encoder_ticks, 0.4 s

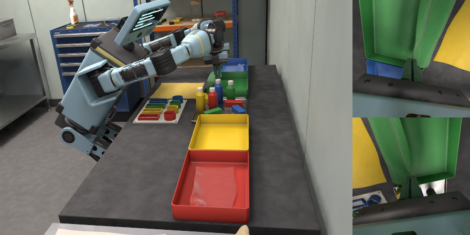R joints 145 15 -90 65 -79 99 -37, 630 -91 99, 6 -1 -100, 100 -3 6, 3. L joints 142 16 -85 65 97 -102 -42, 635 108 97, 5 1 -100, -100 3 -5, 3. Torso joints 225. Base. Camera 710 -1767 618, -16 90 -39, 99 14 -8
3702,2216,1025,2793,1146,3179,1629,3,3669,2232,1077,2786,3148,884,1573,3,225,0,0,2048

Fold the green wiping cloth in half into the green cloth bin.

3676,2186,1009,2716,1105,3135,1576,5,3655,2198,1044,2708,3120,940,1520,5,225,0,0,2048
